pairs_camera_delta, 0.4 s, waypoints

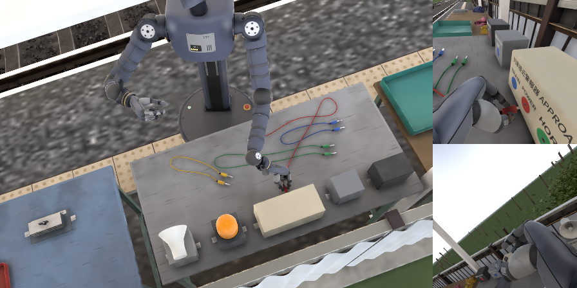R -209 -145 1672, 100 -5 6, 8 81 -58, 13, tips 15 27 125, 15 66 125, 6 44 74, -10 40 66, -22 39 60. L 315 199 1946, 26 85 45, -94 32 -6, 3, tips 17 -33 124, 16 -58 126, 7 -45 64, -10 -43 57, -22 -42 51. Base. Camera 1930, -9 -40 -91

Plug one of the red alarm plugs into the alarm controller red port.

R: position x=+0 y=+0 z=+0 rotation rx=+0.0 ry=+0.1 rz=-0.1 grip=-1 thumb thumb_x=+0 thumb_y=+0 thumb_z=+0 index index_x=+0 index_y=+0 index_z=+0 middle middle_x=+0 middle_y=+0 middle_z=+0 ring ring_x=+0 ring_y=+0 ring_z=+1 little little_x=+0 little_y=+0 little_z=+1 | L: position x=+1 y=+0 z=-2 grip=-3 thumb thumb_x=+1 thumb_y=-7 thumb_z=-2 index index_x=+1 index_y=+8 index_z=-2 middle middle_x=+0 middle_y=+0 middle_z=+0 ring ring_x=+0 ring_y=+0 ring_z=+0 little little_x=+1 little_y=+1 little_z=+1 | base forward=+0 left=+0 turn_left=+0.0
